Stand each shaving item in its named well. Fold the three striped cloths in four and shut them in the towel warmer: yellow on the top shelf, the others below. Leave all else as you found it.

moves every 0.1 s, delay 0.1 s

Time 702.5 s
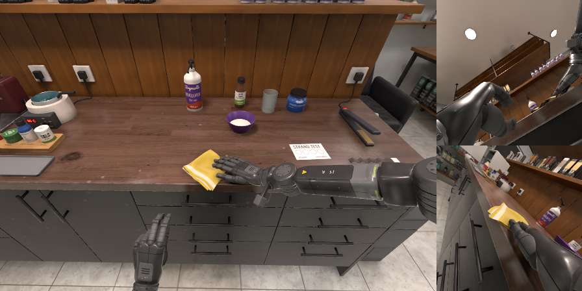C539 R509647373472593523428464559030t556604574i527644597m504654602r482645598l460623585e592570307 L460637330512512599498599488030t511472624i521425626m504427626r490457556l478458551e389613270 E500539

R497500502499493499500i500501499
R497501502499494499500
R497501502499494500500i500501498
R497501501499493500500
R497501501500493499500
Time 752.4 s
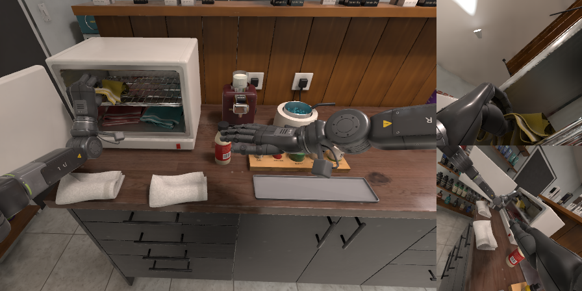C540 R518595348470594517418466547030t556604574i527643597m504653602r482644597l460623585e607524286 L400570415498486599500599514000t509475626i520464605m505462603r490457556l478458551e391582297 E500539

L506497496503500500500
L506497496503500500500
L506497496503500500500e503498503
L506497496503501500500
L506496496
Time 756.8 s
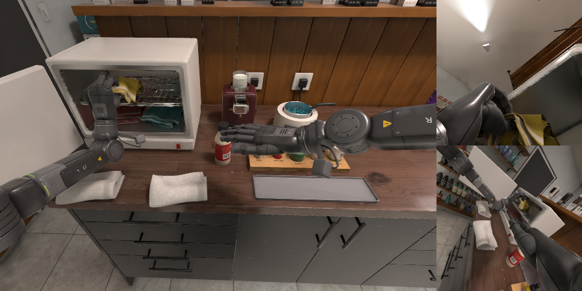C540 R518595348470594517418466547030t556604574i527643597m504653602r482644597l460623585e607524286 L417565409501471596501596529000t509475626i520464605m505462603r490457556l478458551e395584299 E500539

L501502498495500500500
L501502497495500501500
L501502497494500501500
L501503497493500500500
L502503497493500500500
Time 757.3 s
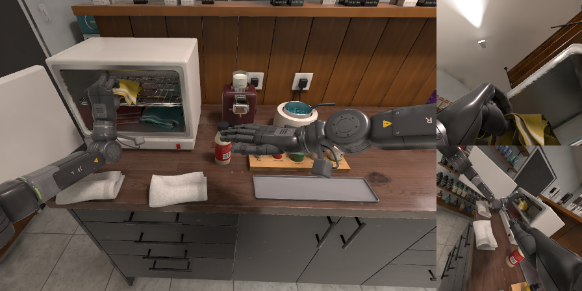C540 R518595348470594517418466547030t556604574i527643597m504653602r482644597l460623585e607524286 L417567409501478598500598522000t509475626i520464605m505462603r490457556l478458551e391584297 E500539

L502503497494500500500
L502503496494501500500
L502503496493501500500
L502502496493501501500
L502501496494501501500
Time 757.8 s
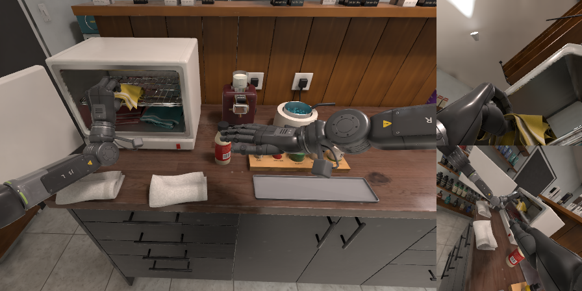C540 R518595348470594517418466547030t556604574i527643597m504653602r482644597l460623585e607524286 L418570408501490599500600510000t509475626i520464605m505462603r490457556l478458551e386583293 E500539

L502501496494501500500
L502501496493501500500
L502502495493501500500
L502501495494500500500
L502502495494500500500
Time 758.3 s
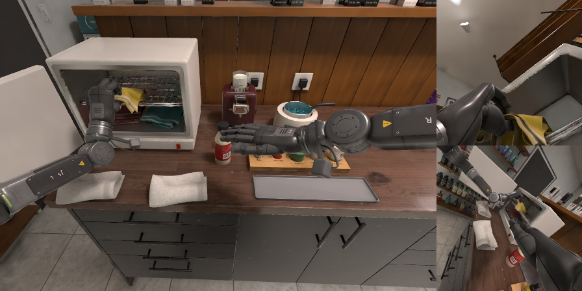C539 R518595348470594517418466547030t556604574i527643597m504653602r482644597l460623585e607524287 L419572406503502600500600498000t509475626i520464605m505462602r490457556l478458551e382581290 E500539

L503501496493501501500
L502501495493501501500
L502500495494501500500
L502501494495501500500
L502501494495501500500
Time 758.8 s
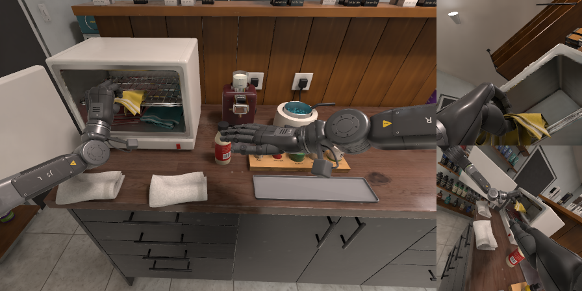C539 R518595348470594517418466547030t556604574i527643597m504653602r482644597l460623585e607524287 L420574405504513599499599487000t509475626i520464605m505462602r490457556l478458551e379580287 E500539

L502501494495501500500
L503500494495502501500
L502500493495501501500
L502500493494501500500
L503501494494501500500
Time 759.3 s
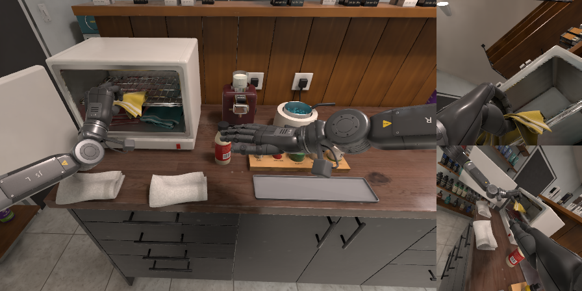C539 R518595348470594517418466547030t556604574i527643597m504653602r482644597l460623585e607524287 L420575402506522597498598478000t509475626i520464605m505462602r490457556l478458551e376578284 E500539

L502500495495501501500
L502501494496501501500e496493497
L502500495497501500500
L501499496497501500500
hold
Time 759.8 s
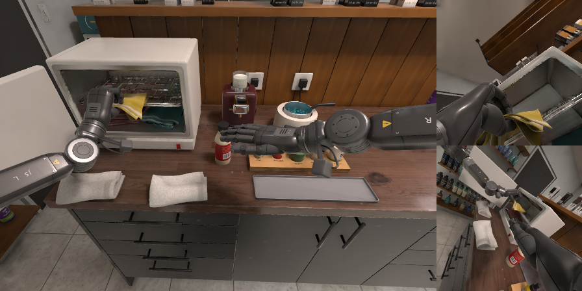C539 R518595348470594517418466547030t556604574i527643597m504653602r482644597l460623585e607524287 L422576400507530595497595470000t509475626i520464605m505462602r490457556l478458551e374575282 E500539

L500499498
hold
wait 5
L501499500
L501499502
L501498504500499500500
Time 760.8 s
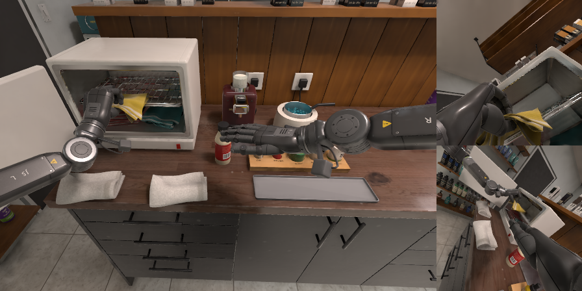C539 R518595348470594517418466547030t556604574i527643597m504653602r482644597l460623585e607524287 L422577399508532595497595469000t509475626i520464605m505462602r490457556l478458551e374575281 E500539

L500498505
L500498505
L501499505
L501499505
L501499504499499500500
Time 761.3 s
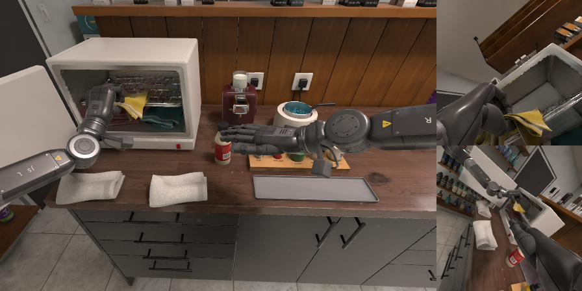C539 R518595348470594517418466547030t556604574i527643597m504653602r482644597l460623585e607524287 L422577403507532595497595468000t509475626i520464605m505462602r490457556l478458551e375575283 E500539

L501498504
L501498505
L500499505
L500499505500499500500
L501499505
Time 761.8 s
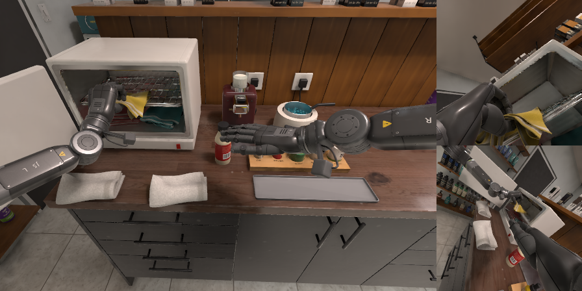C539 R518595348470594517418466547030t556604574i527643597m504653602r482644597l460623585e607524287 L422577405506533594498595468000t509475626i520464605m505462602r490457556l478458551e377575286 E500539

L501498505
L500498505
L500498505
L501499505499499500500
L501499504
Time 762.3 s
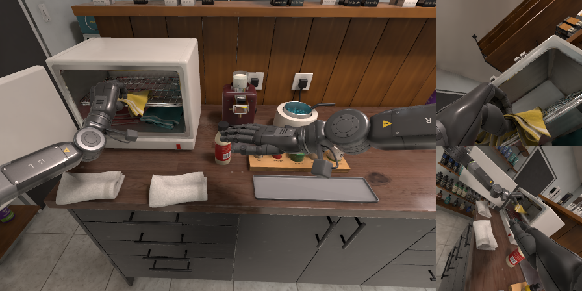C539 R518595348470594517418466547030t556604574i527643597m504653602r482644597l460623585e607524287 L422577409505533594498594467000t509475626i520464604m505462602r490457556l478458551e379576288 E500539

L500499505
L500499505
L501498505
L501498505e504497505
L501498505500499500500
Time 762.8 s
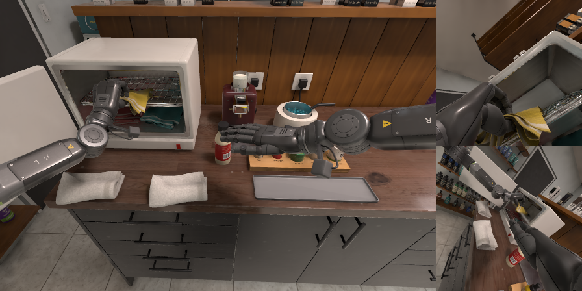C539 R518595348470594517418466547030t556604574i527643597m504653602r482644597l460623585e607524287 L422577412504534594498594467000t509475626i520464604m505462602r490457556l478458551e381576290 E500539

L501499504
L500499504
L500498505
L501498505
L501499505500499500500
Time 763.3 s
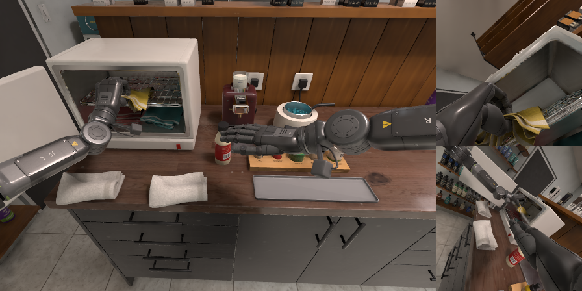C539 R518595348470594517418466547030t556604574i527643597m504653602r482644597l460623585e607524287 L422577415504534594499594466000t509475626i520464604m505462602r490457556l478458551e383576292 E500539

L501499505
L500498505
L500498505
L500499505
L501499505
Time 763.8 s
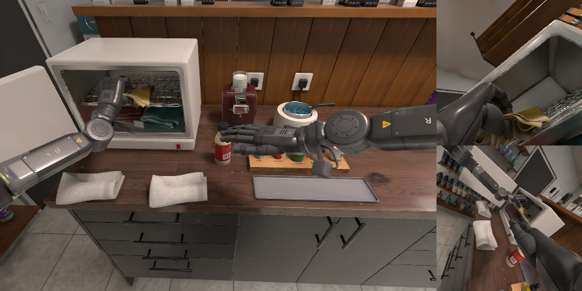C539 R518595348470594517418466547030t556604574i527643597m504653602r482644597l460623585e607524287 L422577418503534594499594466000t509475626i520464604m505462602r490457556l478458551e385576294 E500539

L501499505500499500500
L500498504
L500498504
L501498505
L501499505
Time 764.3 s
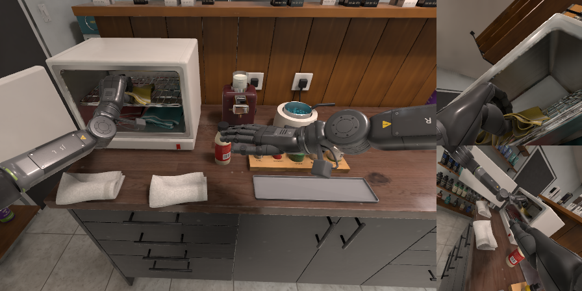C539 R518595348470594517418466547030t556604574i527643597m504653602r482644597l460623585e607524287 L422577421502534594499594466000t509475626i520464604m505462602r490457556l478458551e387576296 E500539

L501499505
L500499503500499500500
L501498502
hold
hold
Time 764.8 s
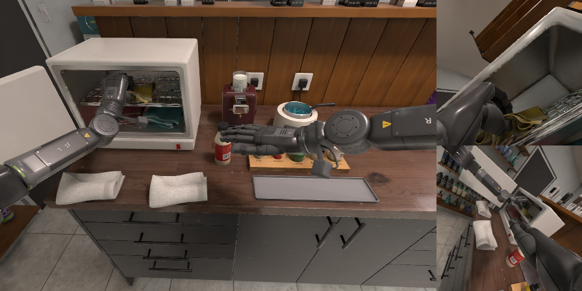C539 R518595348470594517418466547030t556604574i527643597m504653602r482644597l460623585e607524287 L422577423501534594499594466000t509475626i520464604m505462602r490457556l478458551e389577298 E500539

hold
L500499500
L500499501
L500498503
L500498504
L500498504
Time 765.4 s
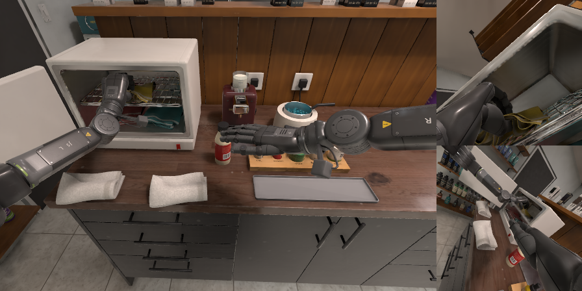C539 R518595348470594517418466547030t556604574i527643597m504653602r482644597l460623585e607524287 L422577425501534594499594466000t509475626i520464604m505462602r490457556l478458551e390577299 E500539

L501499504499500500500
L501498505
L500498505
L500499505
L500499505e506497505
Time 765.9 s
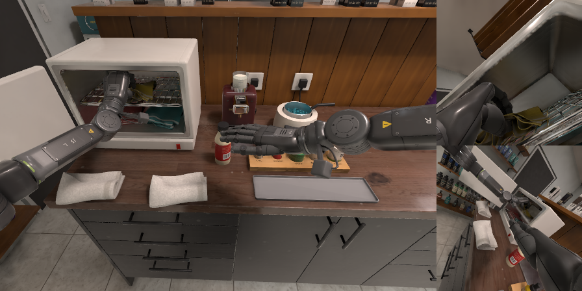C539 R518595348470594517418466547030t556604574i527643597m504653602r482644597l460623585e607524287 L422577428501535594499594465000t509475626i520464604m505462602r490457556l478458551e393576301 E500539

L501499505e506496505
L500498504
L500499504
L500498505
L501498505
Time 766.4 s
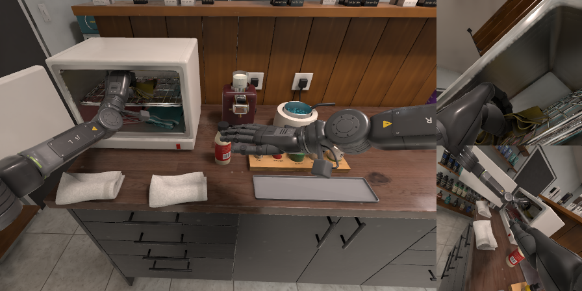C540 R518595348470594517418466547030t556604574i527643597m504653602r482644597l460623585e607524286 L422577430501535594499594465000t509475626i520464604m505462602r490457556l478458551e395575303 E500539

L501498505
L500499505
L500499505499500499500
L500499504
L500498504
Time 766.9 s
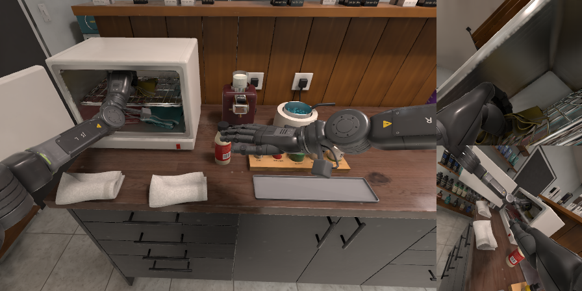C540 R518595348470594517418466547030t556604574i527643597m504653602r482644597l460623585e607524286 L422577434502535593500593465000t509475626i520464604m505462602r490457556l478458551e399575305 E500539

L501499504
L501499504
L500499503
L500498502
hold
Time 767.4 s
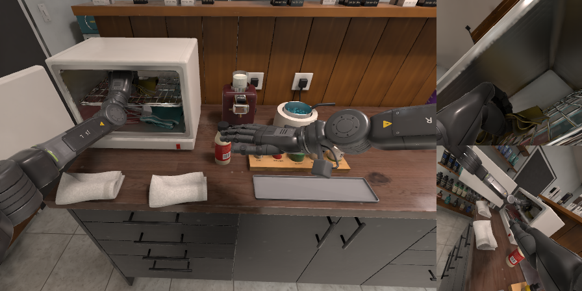C540 R518595348470594517418466547030t556604574i527643597m504653602r482644597l460623585e607524286 L422577436502536593500593464000t509475626i520464604m505462602r490457556l478458551e402575307 E500539

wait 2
Lt502500498i500499503m500494507
Li501491507m500492508
Li501491508m500492508
Li500490507m500491507
Li500490506m500490507
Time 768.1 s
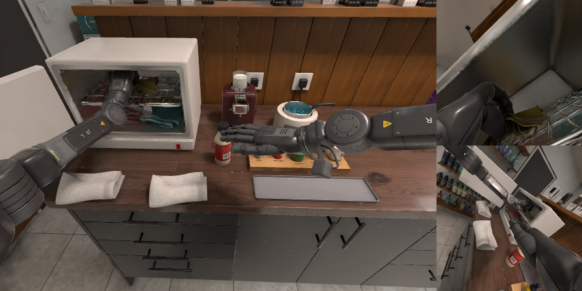C540 R518595348470594517418466547030t556604574i527643597m504653602r482644597l460623585e607524286 L422577437502536593500593464004t511475624i520457611m505455610r490457556l478458551e403574307 E500539

Li500489506m499490507
Li500489505m499489506
Li500488504m499489505
Li500489504m500489505
Li500492503m500492504
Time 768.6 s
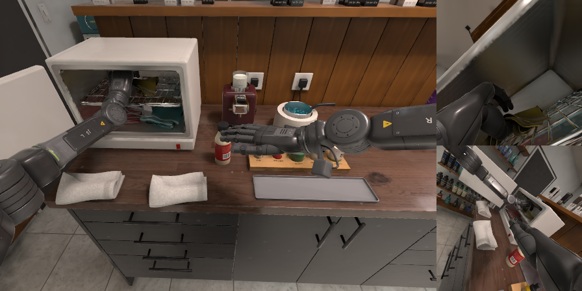C540 R518595348470594517418466547030t556604574i527643597m504653602r482644597l460623585e607524286 L422577437502536593500593464021t511475624i520441620m504438620r490457556l478458551e403574307 E500539

Li500495502m500494503
Li500496502
Li501496502
L500499493i501496501
L500499484i500498501
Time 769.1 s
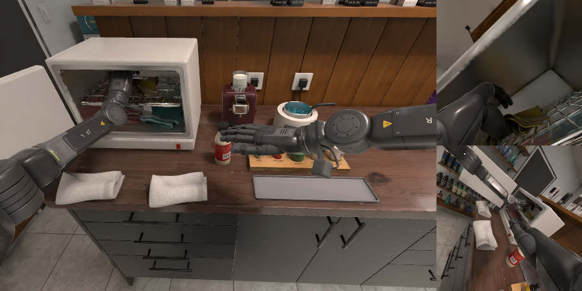C540 R518595348470594517418466547030t556604574i527643597m504653602r482644597l460623585e607524286 L422577437502536593500593464031t511476624i521430624m504429625r490457556l478458551e403574307 E500539

L499499476
L499498473501501501500
L499498474
L499499475e479499484
L500499480e484497488
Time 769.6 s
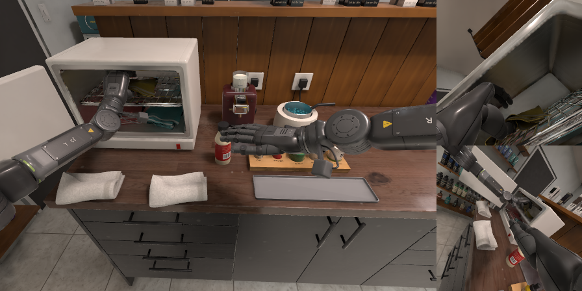C539 R518595348470594517418465547030t556604574i527643597m504653602r482644597l460623585e607524286 L422577426502535594499594465032t511476624i521428625m504429625r490457556l478458551e392576300 E500539

L500498489
hold
hold
hold
hold
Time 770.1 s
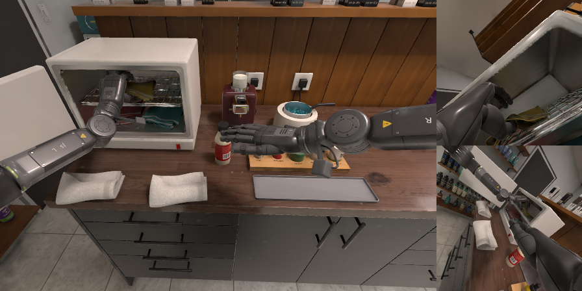C540 R518595348470594517418466547030t556604574i527643597m504653602r482644597l460623585e607524286 L421577421502535594499594465032t511476624i521428625m504429625r490457556l478458551e388576297 E500539

hold
L501498475
L501499456
L500499462
L500498483
hold
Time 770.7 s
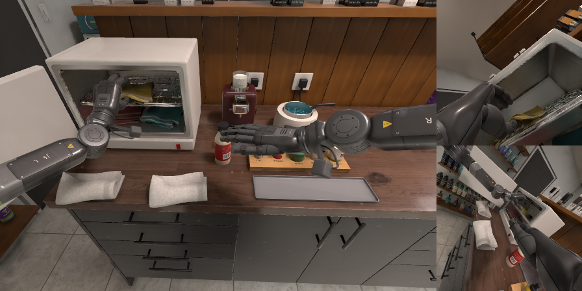C539 R518595348470594517418465547030t556604574i527643597m504653602r482644597l460623585e607524287 L422577410502535594499594465032t511476624i521428625m504429625r490457556l478458551e380576289 E500539

L501500501
hold
hold
hold
hold
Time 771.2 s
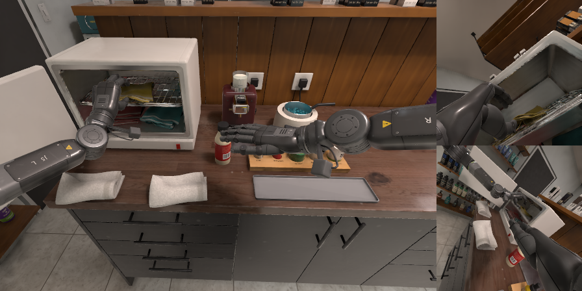C540 R518595348470594517418466547030t556604574i527643597m504653602r482644597l460623585e607524286 L422577409502535594499594465032t511476624i521428625m504429625r490457556l478458551e380576289 E500539

hold
hold
L500499494500499500500
L498498486500498500500
L495497477500497500500e488494487
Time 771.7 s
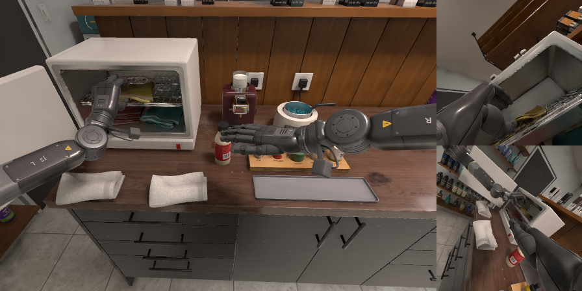C540 R518595348470594517418466547030t556604574i527643597m504653602r482644597l460623585e607524286 L421577408501535594499594465032t511476624i521428625m504429625r490457556l478458551e379576288 E500539

L492496471500495500500e485493483
L488496469500493500500e485493482
L484496471499492500500
L481494474499491500500
L480494476499490500500
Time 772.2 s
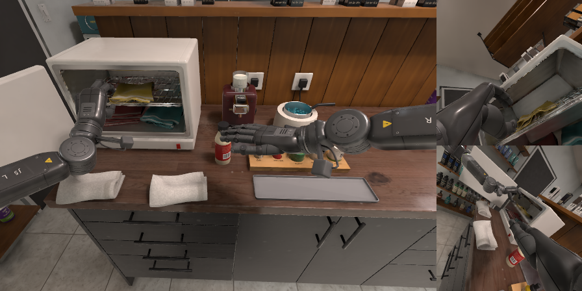C539 R518595348470594517418466547030t556604574i527643597m504653602r482644597l460623585e607524287 L415575395491535593503594465032t511476624i521428625m504429625r490457556l478458551e372573280 E500539

L483495479500491500500
L486495483500492500500
L490496487500494500500
L493497491500496500500
L497498495
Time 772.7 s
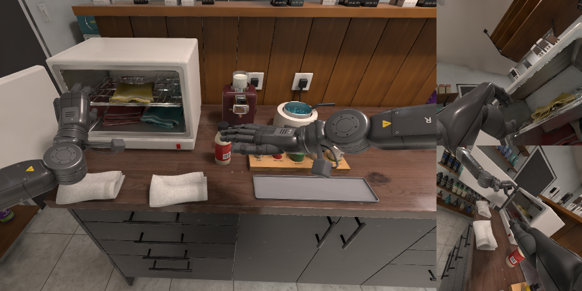C539 R518595348470594517418466547030t556604574i527643597m504653602r482644597l460623585e607524287 L407574386479536591508593465032t511476624i521428625m504429625r490457556l478458551e368571274 E500539

hold
hold
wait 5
Lt504498501i500495500m500499501
Lt528486499i502477499m500486504r500502503l500500501
Lt548468488i503454491m499461502r500502531l502504515
